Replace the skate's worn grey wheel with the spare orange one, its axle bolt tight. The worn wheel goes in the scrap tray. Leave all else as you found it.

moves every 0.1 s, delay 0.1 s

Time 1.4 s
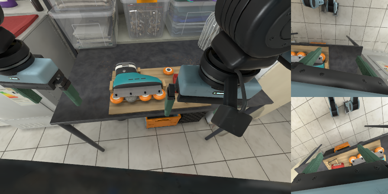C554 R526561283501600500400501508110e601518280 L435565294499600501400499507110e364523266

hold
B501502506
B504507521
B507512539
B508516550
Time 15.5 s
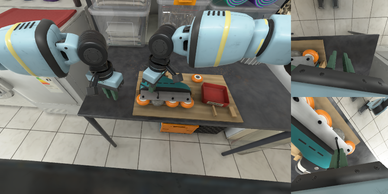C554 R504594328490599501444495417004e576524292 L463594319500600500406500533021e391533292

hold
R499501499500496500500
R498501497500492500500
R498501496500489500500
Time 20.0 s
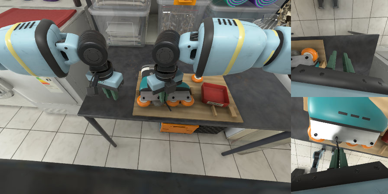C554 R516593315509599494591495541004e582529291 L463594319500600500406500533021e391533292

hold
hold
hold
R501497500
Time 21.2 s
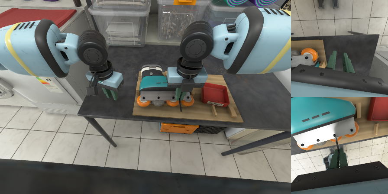C554 R532588313504600494599495490004e597525284 L463594319500600500406500533021e391533292

R535499495502532500500 L500500500500501500500
R534499495502532501500 L502500500500506500500
R534499495503532501500e529497475 L506500501500512500500
R534500495504531501500 L511500501500522500500
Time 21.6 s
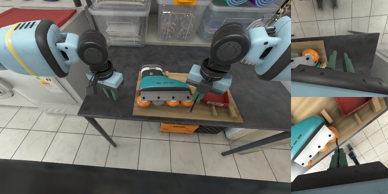C554 R545587311501600497586497449004e611525275 L463594319500600500407500537021e391533292

R533502496506529503500 L514500501500533500500
R531508498512524506500 L518500501500542500500
R529513500519518508500 L521499502500548500500e519499509
R528517502524514510500 L523499502500551499500e520499509
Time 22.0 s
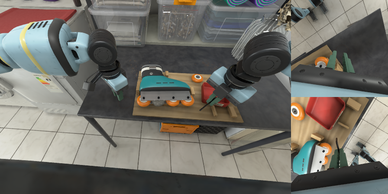C554 R561590309496599512554513417004e624526261 L470594320500600500440500580021e396534295

R526518502527512511500 L523499502500551499500e519500508
R524518502528510511500 L522500502501550500500e521501508
R523516502527509511500 L521500502501548500500e520501507
R521514501524508509500 L518501501500542500500e515501505
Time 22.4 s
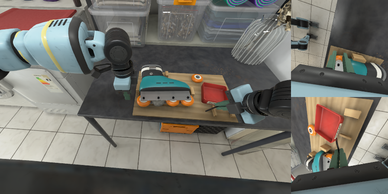C554 R572598310487585551534552422004e638536238 L480594321500600500511500599021e405533299

R519511500520507508500 L515500501500536499500e513501504
R517510500518506507500 L513500502500532499500e511500503
R516510500517506506500 L513500501500531500500
R515510500515506506500 L513500501500530500500
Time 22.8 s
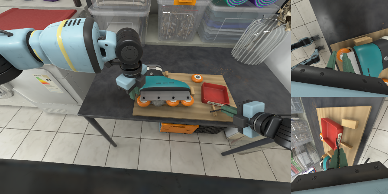C554 R581603310485564575519577439004e641542220 L486594321500600500561500580021e411534301

R515510500515505506500 L513500501500529500500
R514510500514505505500 L513499502501531500500
R513511499512505504500 L517499502501539499500
R510512500510504504500 L521500502500547499500e518501503
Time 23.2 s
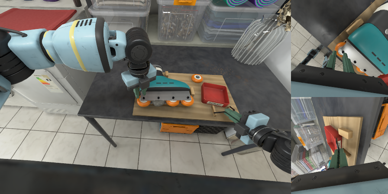C554 R587608310488545588508589455004e642544215 L492594322500600500590500543021e417535302

R505512500507502503500 L522500502500551500500e522499503
R501511500 L523500502500551500500e522498502
R500509500 L523500502500551499500
R501507500 L522500502501551499500
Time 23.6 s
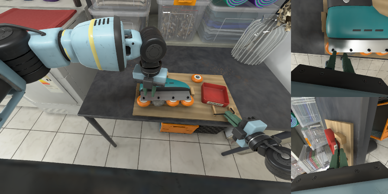C554 R589612310489536592505593464004e641546218 L502594323500600499595500470021e426535304

R500504500 L520500502501546499500
R500503500499500499510 L517500502500538500500
R500503500498500499509 L512500501500527500500e513498500
R501502500498500500513 L507500501500518500500
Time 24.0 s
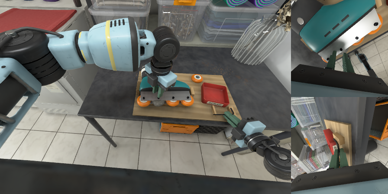C554 R589613310488537592504593464012e641547218 L510594323500600500559500419021e435537304

R501499497 L503499501500509500500
R501498492499500500507
R502496484
R503494478
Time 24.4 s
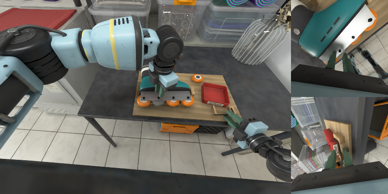C554 R589612308488537592504593463022e641546216 L511594323500600499549500413021e437536303

R502492482
R501494489
R501497495
hold
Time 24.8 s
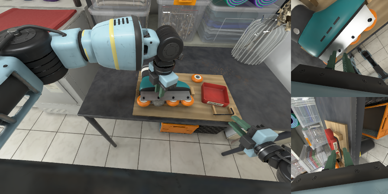C554 R590609301488538592504593462022e642543209 L511594323500600500549500413021e437536304

R500500500
hold
L500501500500501500497
L500505499500504500500
L500511499500507500500
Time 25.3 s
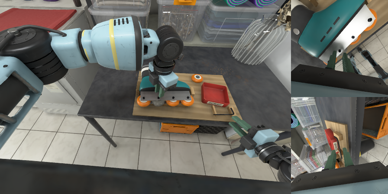C554 R590609301488538592504593462022e642543208 L511594323500600500548500412018e437536304

L500515499500509500500
L501516500501509499500
L500513500501506499500
L500508500500502500500
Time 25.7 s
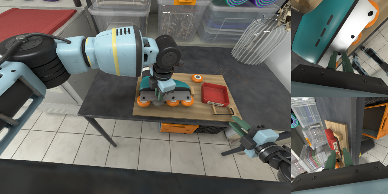C554 R590609301488538592504593462022e642543208 L511600323500600500537500407018e437539304

L500503500
L500501500500500500483
L500500500
hold
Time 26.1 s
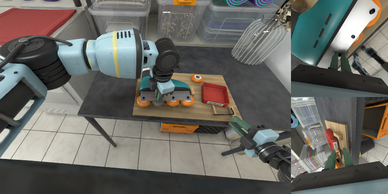C554 R590609301488538592504593462022e642543208 L511602323500600500536500407010e437541304

hold
R499500500501500500506 L500500500500496500500
R495500499 L500500500500476500500
R490499498500500500511 L500500500500455500500e500498500
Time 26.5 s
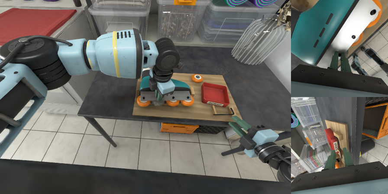C554 R590609301488537592504593463028e642543209 L511602323500600500542500409009e437541304

R480497496500494502500 L500500500500445500500
R470496495501486506500 L500500500499443500500
R461496495502482508500 L500500500499443500500e500499500
R456496496502482507500 L500500500500443501500
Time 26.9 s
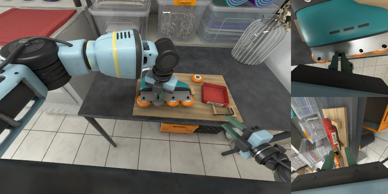C554 R580608299474535590504593465034e642543210 L511602323500600500595500469009e436541304

R454497497502484506500 L500500500500443501500
R454498500502487506500 L500500500500443500500e499500500
R455498503502490505500e495513536 L500500500499443500500
R455499504503492503500 L500500500499442500500
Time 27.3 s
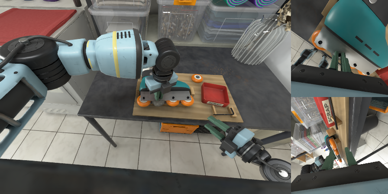C554 R560607299452529583503595468034e641548219 L511602323500600500586500551009e437541304

R456499506503495501500 L500500500500443500500e500499500
R457500506503499501500 L500500500500443501500
R458499507504504500500 L500500500499443501500
R459499508504511498500e467534553 L500500500500443500500e500500500
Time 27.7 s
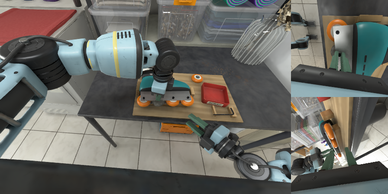C554 R541607302448524582502596473034e636556237 L511602323500600500518500598009e437541304

R461499509505517497500e455544552 L500500500500443500500
R463500510506522496500e443561539 L500500500500443500500
R466500509506525496500e434570524 L500500500500442500500
R471500507505526496500e431561516 L500500500500443500500
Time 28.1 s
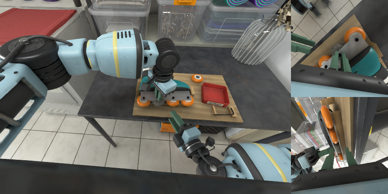C554 R524607306472519594501598480034e617575258 L511601323500600500438500578009e437540304

R476499506504523497500e435543513 L500500500500443500500
R482499504503514498500 L500500500499442500500
R487499502502505499500 L500500500499443500500e500500500
L500500500500443501500
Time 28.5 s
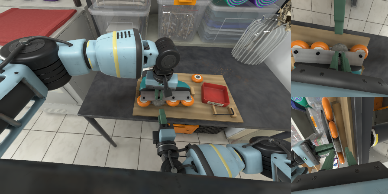C554 R514607308498515599501599485034e592594263 L511601323500600500400500504009e437541304

R498500500 L500501500500443501500
L500501500500443500500e499499500
L500501500500443500500
L500501500500443500500
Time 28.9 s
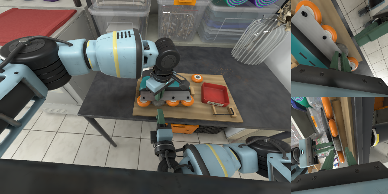C554 R513607308498514599501599486034e590595264 L511601323500600500431500427009e437541304

L500501500500443500500e499500500
L500501500500459500500
L500501500500483500500
hold
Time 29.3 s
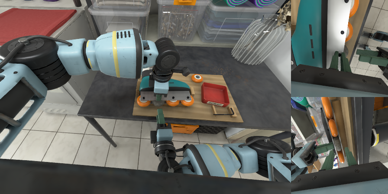C554 R513607308498514599501599486034e590595264 L511601323500600500493500400009e436541304

hold
L500501500500500500510
L500501500500500500509
hold
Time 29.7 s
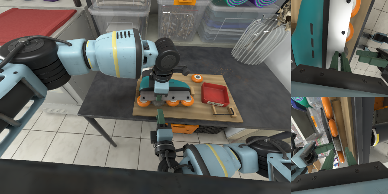C554 R513606308498514599501599486034e590595264 L511601323500600500493500400009e436541304

hold
L500500500500507500500
L500500500500529500500
L500500500500548500500
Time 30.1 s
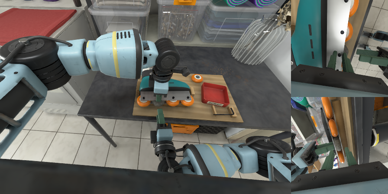C554 R513606308498514599501599486034e590595264 L511602323500600500490500401018e436541304

L500500500500556500500e501498500
L500500500500557500500
L501500500500557500500
L500500500500557500500e500499500
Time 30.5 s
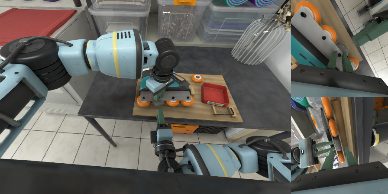C554 R513607308498514599501599486034e590595264 L511602323500600500416500445018e437541304

L500500500500557500500
L500500500500557499500
L500500500500557499500e499499500
L500500500500557500500
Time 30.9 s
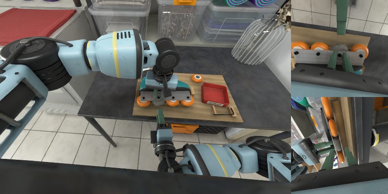C554 R513607308498514599501599486034e590595264 L511602323500600500404500527018e437541304

L500500500501557500500
L500500500500558500500e500499500
L500500500500558500500
L501500500500557500500
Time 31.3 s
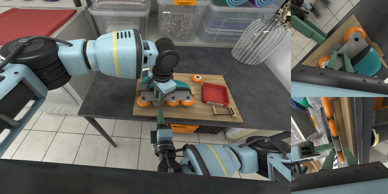C554 R513607308498514599501599486034e590595264 L511601323500600500458500591018e437541304

L500500500500557499500e499498500
L500500500500557499500
L500500500501557500500
L500500500501557500500e500499500
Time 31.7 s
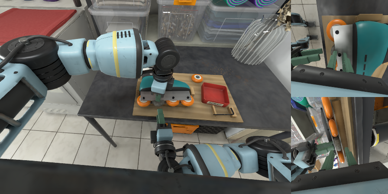C554 R513607308498514599501599486034e590595264 L511602323500600500540500591018e437540304

L500500500500557500500
L500500500500557500500
L500500500500557499500e499499500
L500500500500557499500
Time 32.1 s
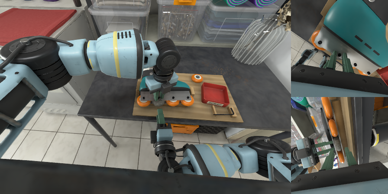C554 R513607308498514599501599486034e590595264 L512602323500600500596500530018e437541304

L500500500500557500500
L500500500500557500500e500499500
L500500500501557499500
L500500500501557499500
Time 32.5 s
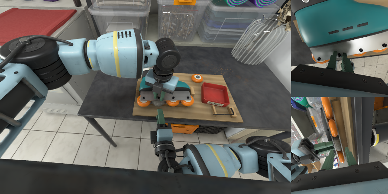C554 R513606308498514599501599486034e590595264 L511601323500600500585500447018e437540304

L500500500500555500500e501498500
L500500501500536500500
L500500500500514500482
hold
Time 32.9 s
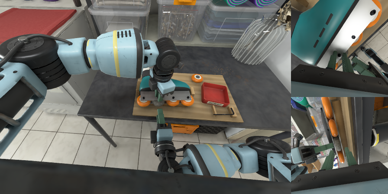C554 R513606308498514599501599486034e590595264 L511601323500600500537500407017e437540304

L500500500
hold
L500500500500497500500
L500500500500478500500
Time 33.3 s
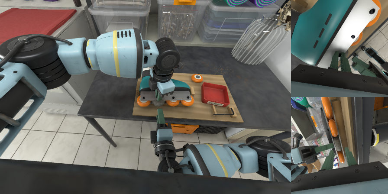C554 R513606308498514599501599486034e590595264 L511601323500600500537500407009e437540304

L500500500500457500500
L500500500500446500500e500499500
L500500500500443500500
L500500500500442500500
